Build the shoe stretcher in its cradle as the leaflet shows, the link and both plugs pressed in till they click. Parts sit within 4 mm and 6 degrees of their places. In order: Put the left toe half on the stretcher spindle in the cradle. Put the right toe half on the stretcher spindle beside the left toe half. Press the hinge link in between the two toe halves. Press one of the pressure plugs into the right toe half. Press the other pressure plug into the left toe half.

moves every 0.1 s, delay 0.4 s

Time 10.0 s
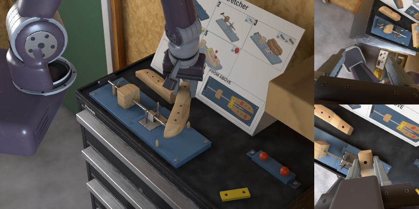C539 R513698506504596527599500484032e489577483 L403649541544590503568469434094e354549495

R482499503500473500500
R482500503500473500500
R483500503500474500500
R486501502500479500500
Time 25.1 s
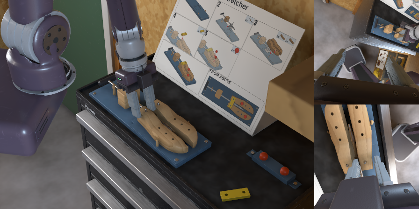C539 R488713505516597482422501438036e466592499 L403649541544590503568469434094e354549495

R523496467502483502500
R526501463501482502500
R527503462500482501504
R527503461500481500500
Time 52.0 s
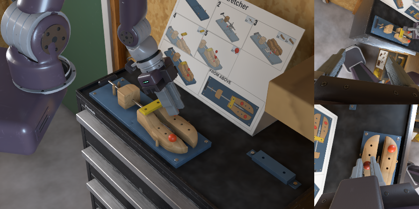C539 R509709501544587475451500413018e478590509 L403649541544590503568469434094e354549495

R499504499
hold
R499501499
R499501499
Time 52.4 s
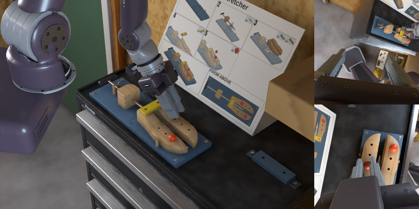C539 R509711501544587475451500413018e479593510 L403649541544590503568469434094e354549495

hold
R499501499
R499503499
R499506499
R499508499
R499510499
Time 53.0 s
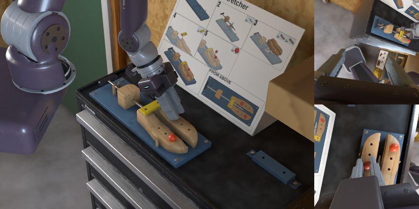C539 R509713501544586475451500413018e479594510 L403649541544590503568469434094e354549495

R499508499
R499508499
hold
R500507499
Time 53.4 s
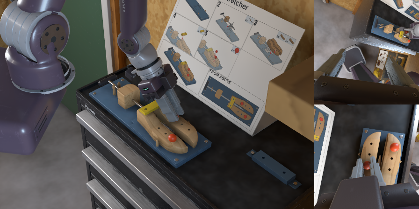C539 R509714501544586475451501413018e479596511 L403649541544590503568469434094e354549495

R500503499
R500499499
R499498499
hold
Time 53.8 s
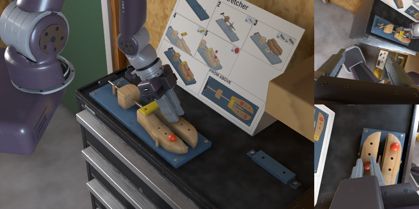C539 R509714501545586475451501413018e479596511 L403649541544590503568469434094e354549495

R499498499
hold
R499498499500500500510
R499499499500500500509
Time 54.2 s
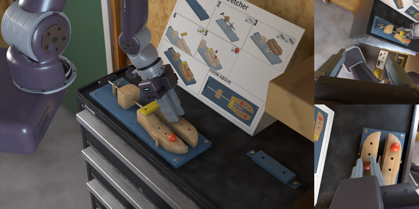C539 R509714501543587475451500413018e479596511 L403649541544590503568469434094e354549495

hold
hold
hold
hold
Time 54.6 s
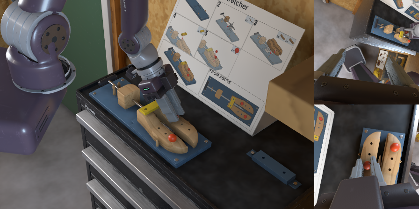C539 R509714501543587475451500413028e479596511 L403649541544590503568469434094e354549495

R499491499
R498481499500500500521
R493470496
R487463492500500500540
R476462485
R468466480499501500516
R470475481e474477485
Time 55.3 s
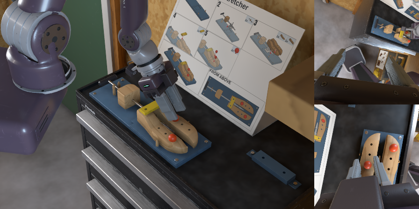C539 R509710501544587476451500413047e478592510 L403649541544590503568469434094e354549495

R477484485e479485487
R487492491e489493494
Re497497500
hold
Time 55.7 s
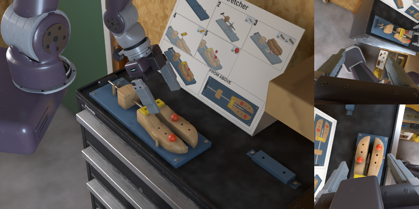C539 R500695496544587476451500413094e469577504 L403649541544590503568469434094e354549495

R500500499500500500500
hold
hold
hold
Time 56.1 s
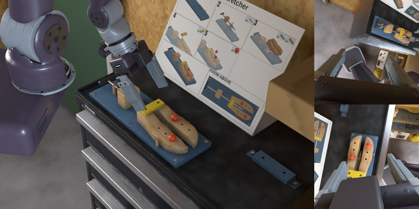C539 R494691492544587475450500413094e463573500 L403648541544590503568469434094e353550494

hold
hold
hold
hold
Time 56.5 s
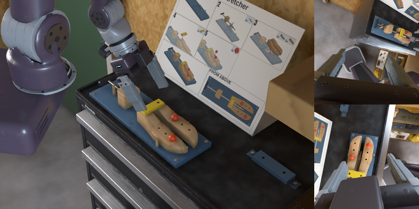C539 R494691492544587475451500413094e463573500 L403649541544590503568469434094e353550495

hold
hold
hold
hold
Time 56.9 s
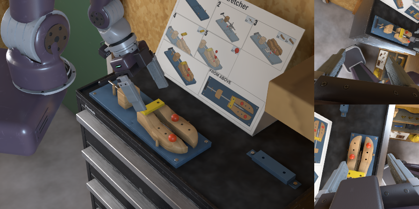C539 R494691492544587475450500413094e463573500 L403649541544590503568469434094e353550495

hold
hold
hold
hold
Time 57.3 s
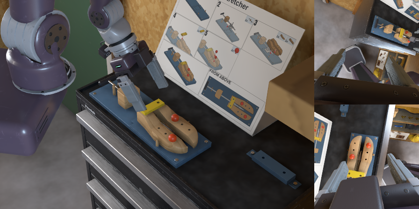C539 R494691492544587475450500413094e463573500 L403649541544590503568469434094e353550495

done
